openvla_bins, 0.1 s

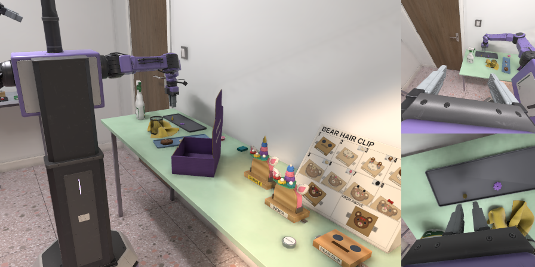R -177 -183 2085, 1 94 35, 52 29 -80, 23. L -901 -574 1607, 67 25 70, 58 41 -70, 94. Base. Camera 647, 0 -94 -34

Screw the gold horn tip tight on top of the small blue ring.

128 135 132 128 128 128 62 128 128 128 128 128 128 255 128 128 128
